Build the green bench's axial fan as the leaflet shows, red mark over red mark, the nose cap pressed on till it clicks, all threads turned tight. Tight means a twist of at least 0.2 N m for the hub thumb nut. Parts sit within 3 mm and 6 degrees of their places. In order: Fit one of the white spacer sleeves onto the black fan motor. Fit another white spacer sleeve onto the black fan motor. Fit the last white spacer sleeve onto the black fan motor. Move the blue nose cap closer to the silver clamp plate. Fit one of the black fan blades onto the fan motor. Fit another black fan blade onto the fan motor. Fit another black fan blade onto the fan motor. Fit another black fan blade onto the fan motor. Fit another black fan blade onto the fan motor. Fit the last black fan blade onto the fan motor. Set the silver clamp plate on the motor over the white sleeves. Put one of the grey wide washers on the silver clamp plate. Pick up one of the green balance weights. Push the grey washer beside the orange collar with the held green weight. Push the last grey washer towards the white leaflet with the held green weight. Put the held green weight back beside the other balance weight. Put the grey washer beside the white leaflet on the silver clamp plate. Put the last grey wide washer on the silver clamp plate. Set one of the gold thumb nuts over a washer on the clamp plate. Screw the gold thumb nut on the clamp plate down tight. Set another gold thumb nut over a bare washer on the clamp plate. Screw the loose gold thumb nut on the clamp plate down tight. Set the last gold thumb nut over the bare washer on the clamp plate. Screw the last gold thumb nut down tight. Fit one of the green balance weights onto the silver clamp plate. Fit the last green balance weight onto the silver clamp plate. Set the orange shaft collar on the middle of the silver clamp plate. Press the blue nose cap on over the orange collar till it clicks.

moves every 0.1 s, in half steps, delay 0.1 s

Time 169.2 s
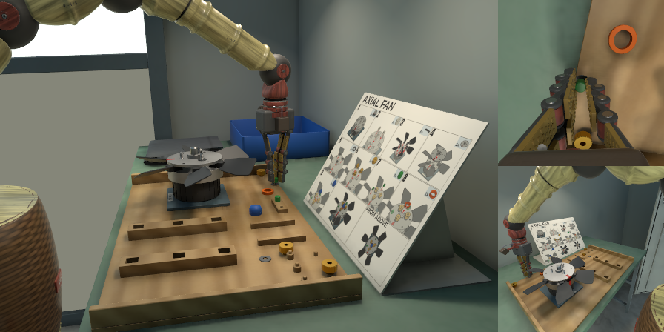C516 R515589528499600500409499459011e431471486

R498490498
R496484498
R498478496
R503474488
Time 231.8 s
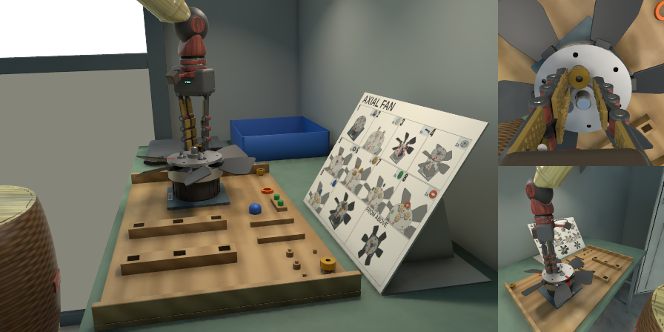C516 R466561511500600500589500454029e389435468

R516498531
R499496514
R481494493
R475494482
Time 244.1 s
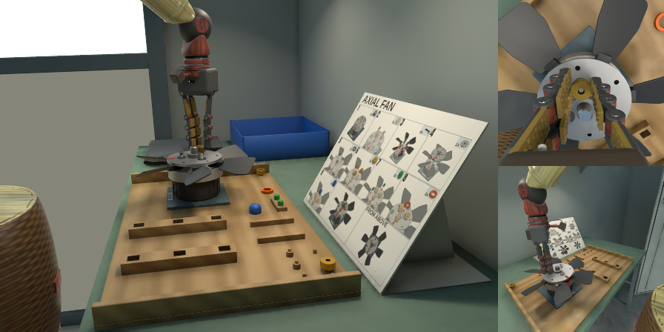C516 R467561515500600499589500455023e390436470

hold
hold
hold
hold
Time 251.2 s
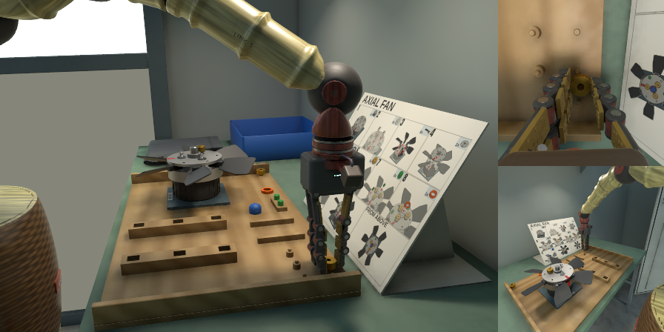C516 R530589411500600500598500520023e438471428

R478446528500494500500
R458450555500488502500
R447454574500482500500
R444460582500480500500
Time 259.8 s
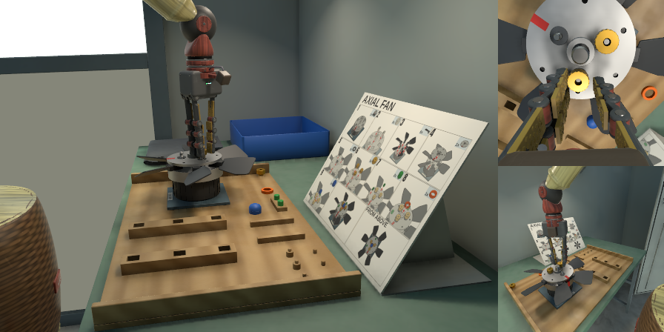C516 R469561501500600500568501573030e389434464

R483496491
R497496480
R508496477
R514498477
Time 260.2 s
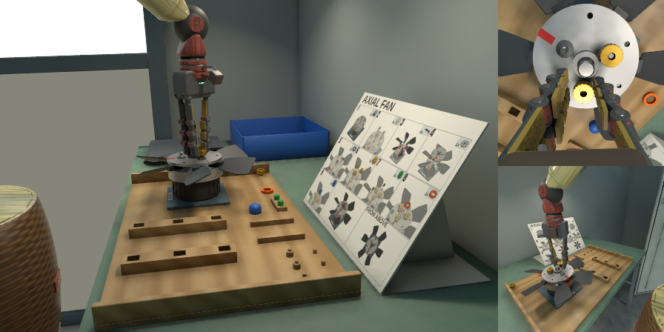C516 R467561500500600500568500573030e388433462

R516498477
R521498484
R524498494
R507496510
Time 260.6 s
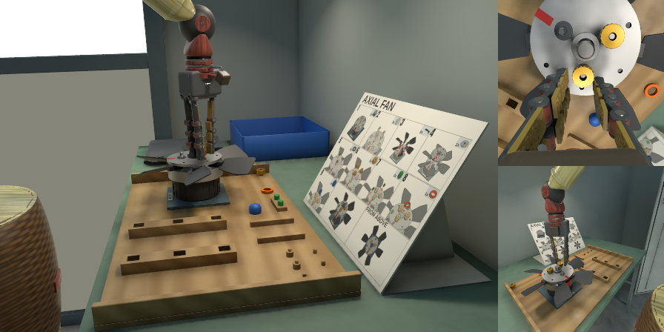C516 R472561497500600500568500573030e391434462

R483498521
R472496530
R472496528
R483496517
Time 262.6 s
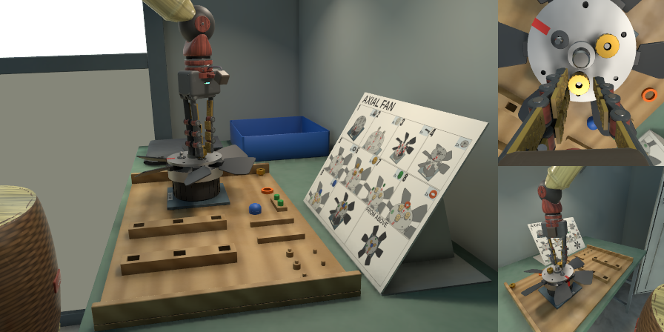C516 R469561501500600500568501573030e390434464

R483496491
R497496480
R508498477
R514498477
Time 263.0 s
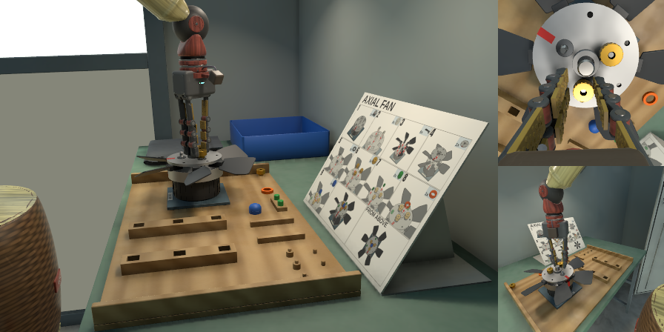C516 R467561500500600500568500573030e387433463

R516496477
R521496484
R524498492
R507498510
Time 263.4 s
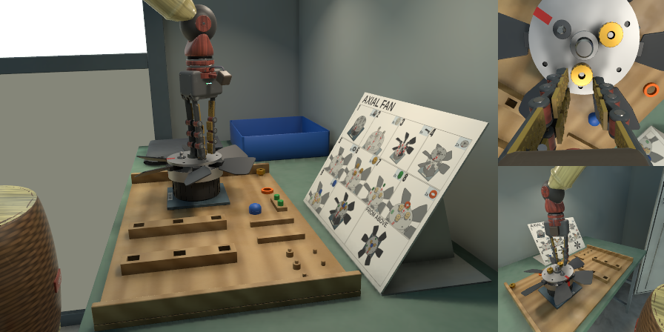C516 R472561497500600501568500573030e391434462

R483498521
R472496528
R472496526
R477496510
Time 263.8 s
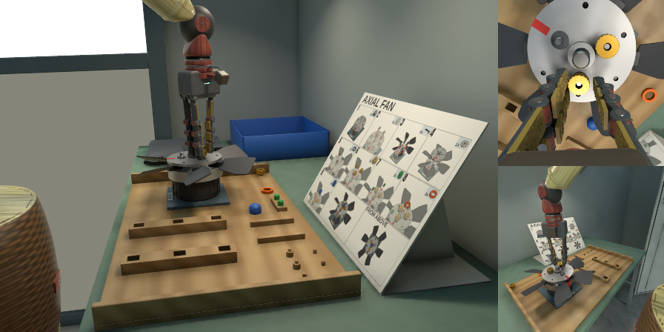C516 R469561501500600500568500573030e390434463

R483496491
R497496480
R510496477
R514498475
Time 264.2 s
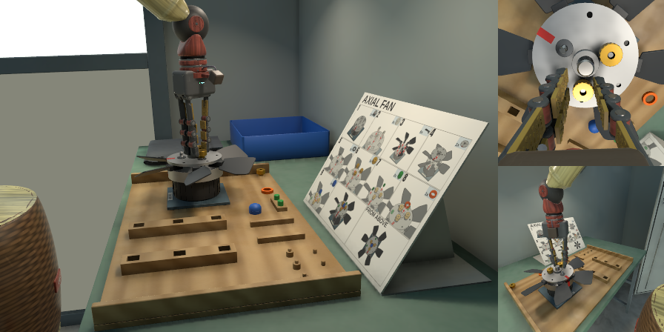C516 R468561499500600500568500573030e388433462

R517498479
R521498484
R524498494
R507496510
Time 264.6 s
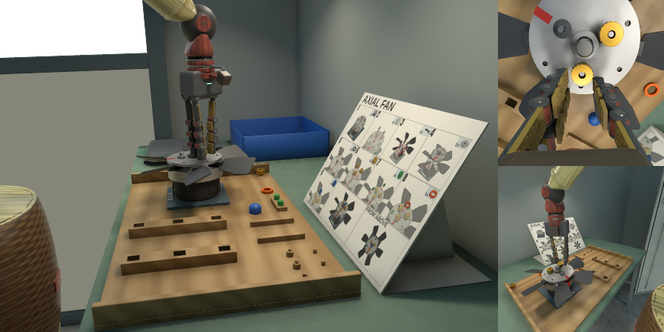C516 R472561497500600500568500573030e390434462

R483498521
R472496528
R472496526
R477496512
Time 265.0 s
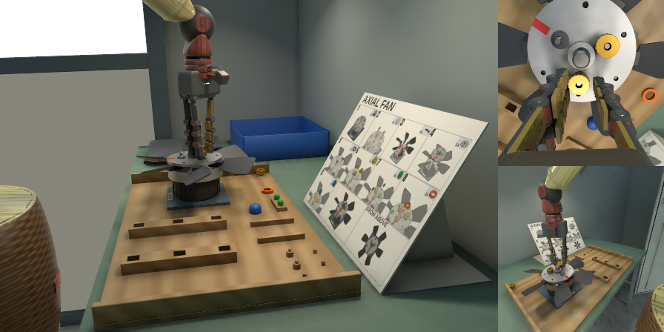C516 R469561501500600500568500573030e390434463

R483496491
R497496480
R508496477
R514496475
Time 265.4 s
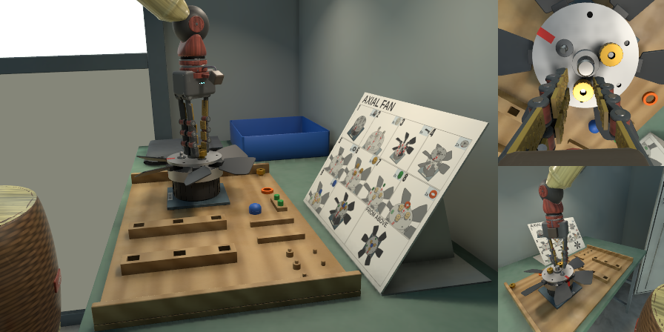C516 R467561500500600500568500573030e387433463

R516496477
R521498484
R524498494
R507498510
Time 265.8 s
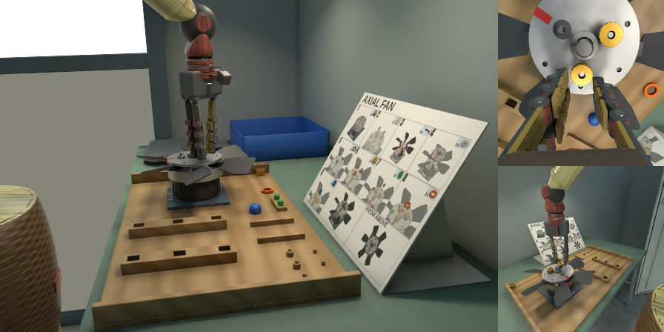C516 R473561497500600501568500573030e391434462

R483498519
R472496528
R472496528
R483496519
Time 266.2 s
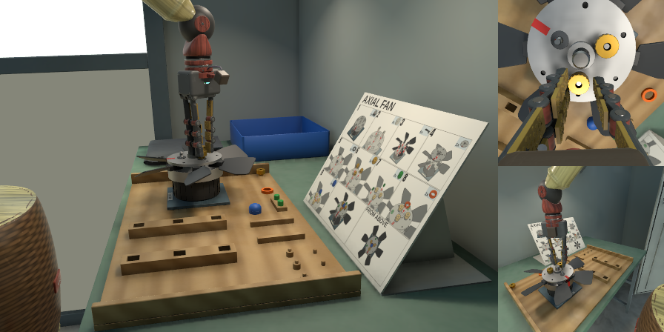C516 R468561501500600500568501573031e389434464

hold
hold
R502496500
R500496500
R495496492
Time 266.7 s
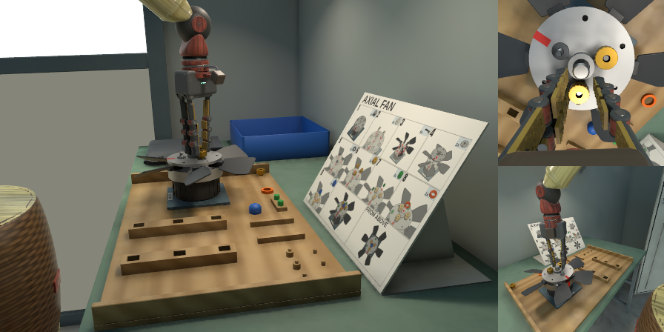C516 R467561502499600500568501573030e389434464

R491496485
R497496480
R509496479
R514498477
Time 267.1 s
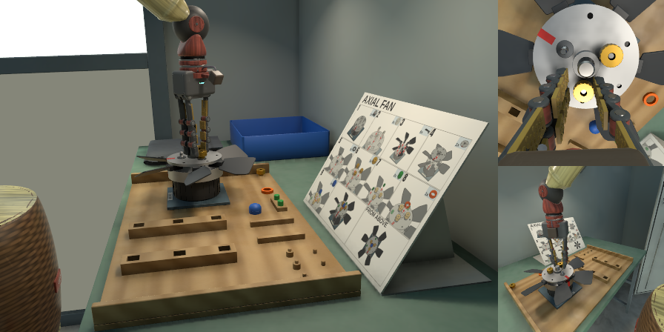C516 R467561500500600500568500573030e388433463

R516498477
R521498484
R524496494
R507496510
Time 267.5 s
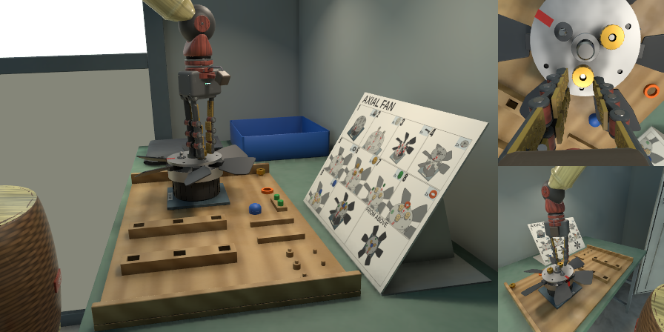C516 R471561497500600501568500573030e390434462

R483498521
R472498528
R472496526
R477496510
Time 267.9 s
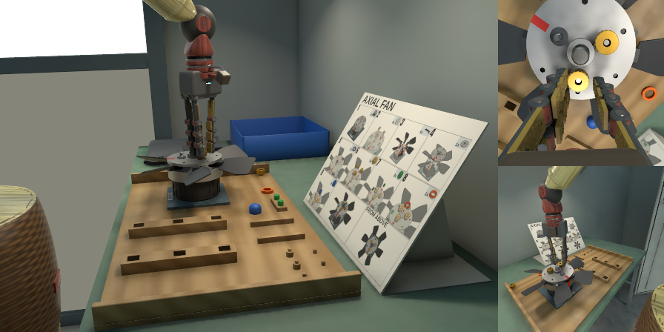C516 R470561500500600500568500573030e390434464

R483496491
R497496480
R508498477
R514498475
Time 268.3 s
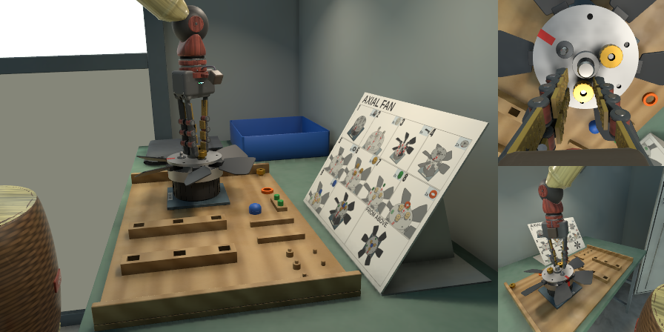C516 R467561501500600500568500573030e387433463

R516498477
R521498484
R524498494
R507496510
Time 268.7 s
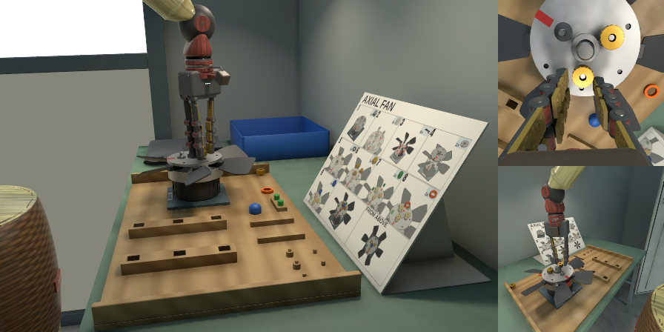C516 R471561497500600501568500573030e390434462

R483498521
R474496528
R472496526
R477496510
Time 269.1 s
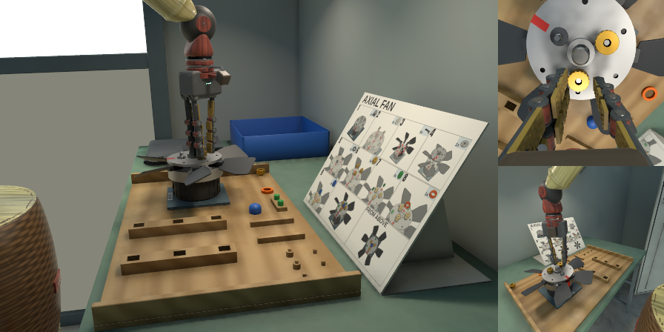C516 R470561500500600500568500573030e390434464

R483496491
R497496480
R508496477
R514498475
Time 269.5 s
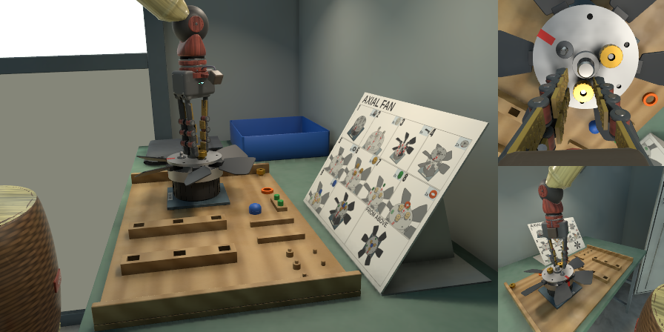C516 R467561501500600500568500573030e387433463

R516498477
R521498484
R524498494
R507498510
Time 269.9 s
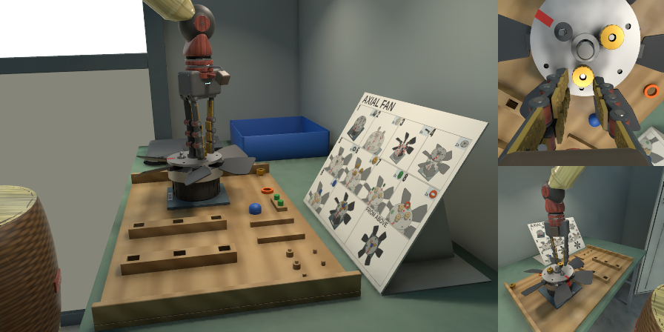C516 R471561497500600501568500573030e390434462

R483498521
R472496528
R472496528
R477496512
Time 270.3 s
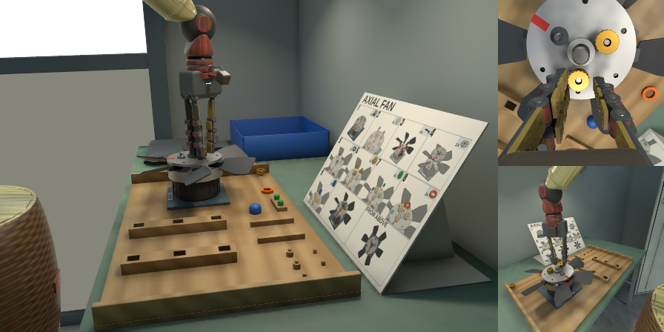C516 R470561500500600500568501573030e390434463

R481496493
R495496482
R508498477
R516498475
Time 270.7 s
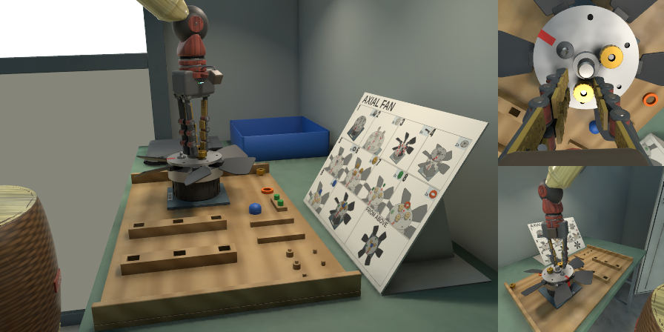C516 R466561501500600500568500573030e387433463

R518498475
R525498482
R526498492
R507496510
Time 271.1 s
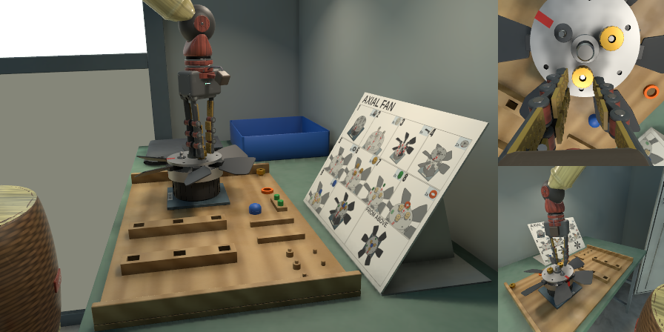C516 R471561497500600501568500573030e390434462

R481498521
R472496528
R470496530
R479496519
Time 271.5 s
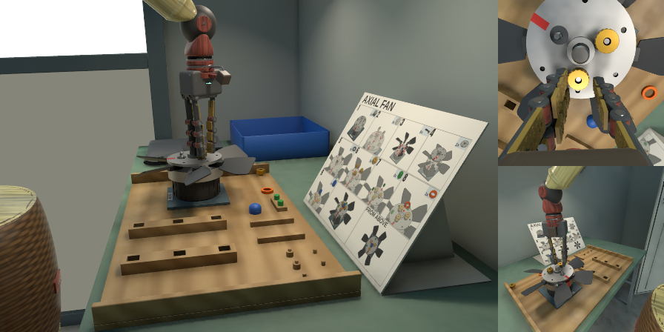C516 R470561500500600500568500573030e390434463

hold
hold
R500496502
R502496500502496500500
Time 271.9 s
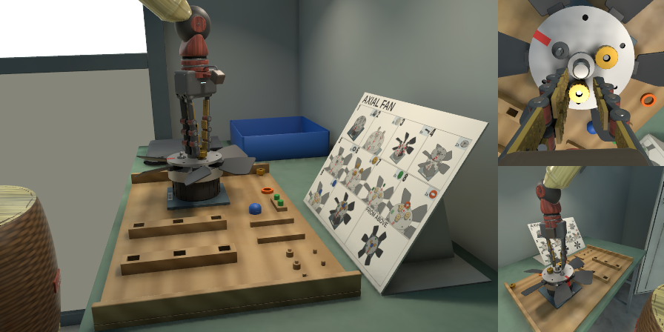C516 R467561502500600500568501573030e388434464

R511496487502466500500
R520496477502436498500
R519496481502422498500
R508498493502424500482
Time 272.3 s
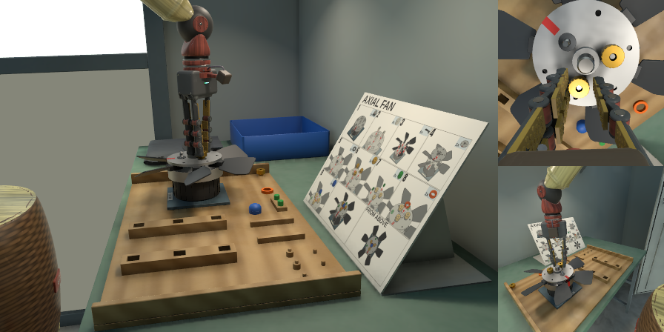C516 R470561499500600500542500591030e390434463

R498498500500452500500
R496496498
R496496496500498500500
R498496496
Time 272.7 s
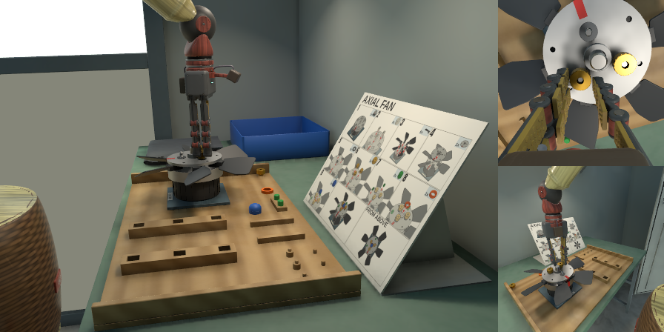C516 R470561499500600500514500599026e390434463

hold
hold
hold
hold
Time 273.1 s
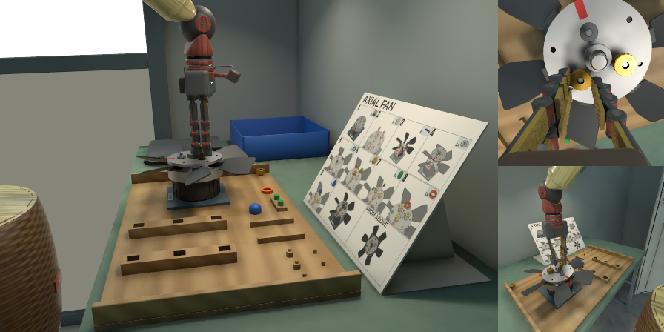C516 R470561499500600500514500599025e390434463

hold
R498496496500508500500
R498496496500516500500
R498496496500522500500
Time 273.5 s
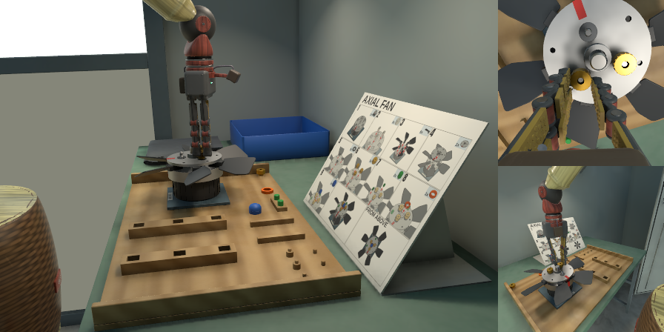C516 R470561499500600500517500598025e390434463

R498496496500522500500
R498496496500518500500
R500496498500492500500
hold
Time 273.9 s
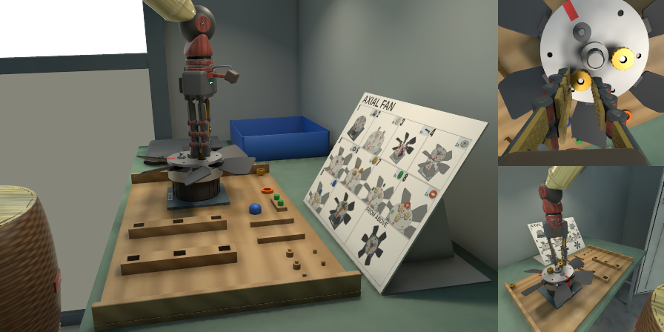C516 R470561499500600500526500597025e390434463

hold
hold
hold
R498496498500500500510
R498496498500500500506
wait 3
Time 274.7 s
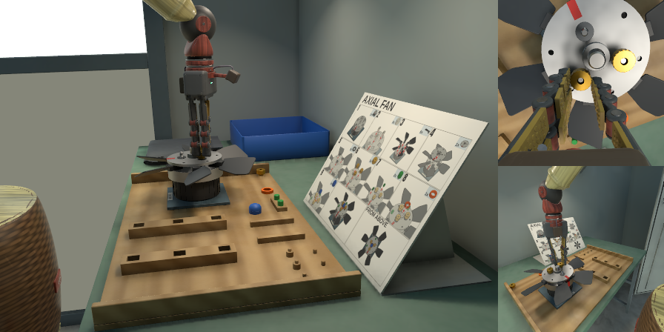C516 R470561499500600500523500597025e390434463

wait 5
R498498496
hold
hold
hold
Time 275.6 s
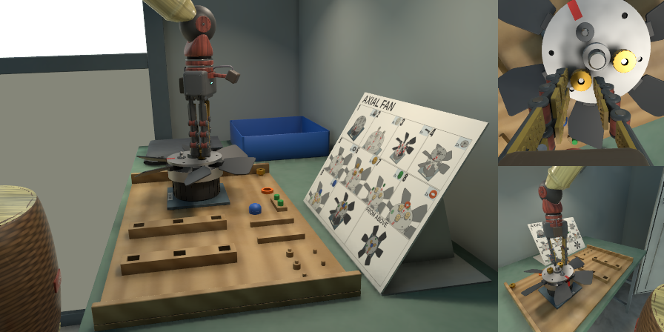C516 R470561499500600500523500597031e390434463

R498478498500500500515
R500460502500504500500
R516458527500528498500
R534470554500556498500
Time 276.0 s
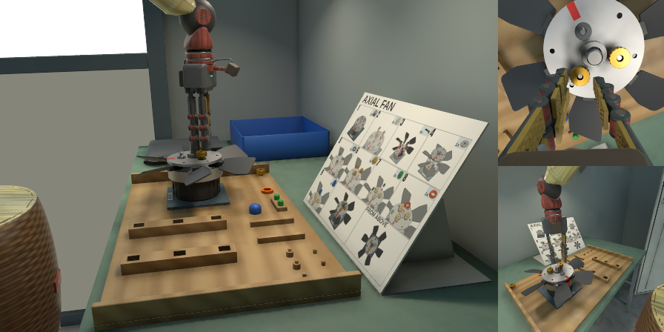C516 R471556500500600500527500596031e388433463

R547490573500576500500
R551506577500586500500
R547512573502590500500
R543508567502592498500
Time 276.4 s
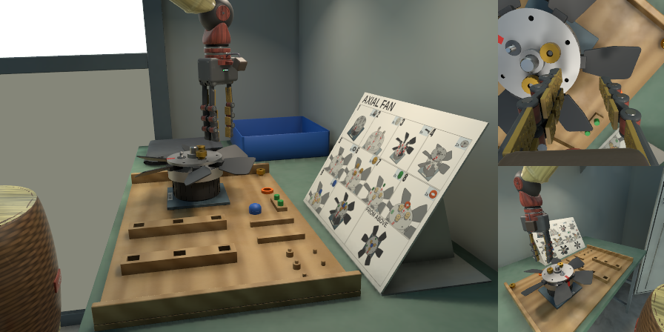C516 R481555516499600499575501566046e397438470

R541506563502592498500
R541510563500592498500
R541512565500590498500
R541512563502590498500
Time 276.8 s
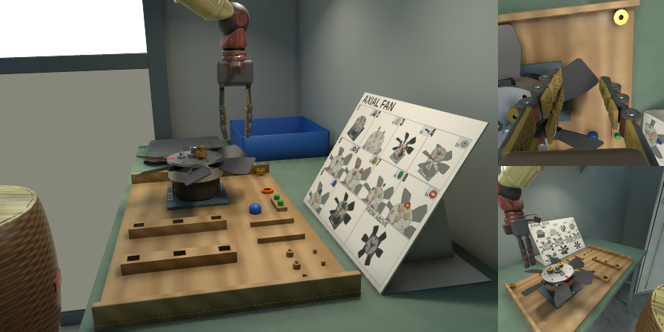C516 R492558533500600499600500494046e409448482

R540520561502592498500
R538528559502592498500
R538542559500590498500
R538548559500590498500
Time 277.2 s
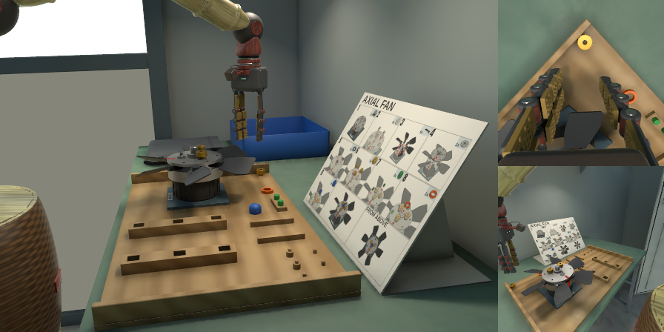C516 R499564545500600500579500439046e416456489

R536556558502584498500
R534558550502572498500
R520550529502548498500
R507538510502522498500
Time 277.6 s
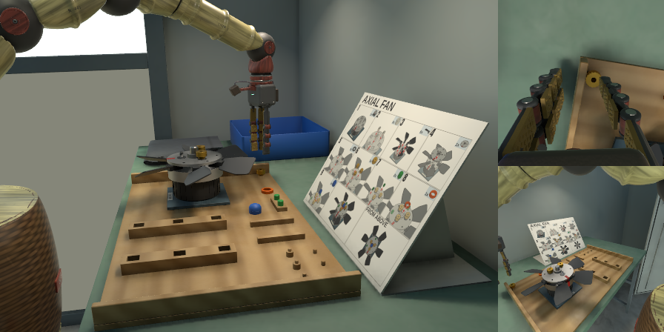C516 R507577557499600499533499406046e425471498

R498516498
hold
R498496498
hold
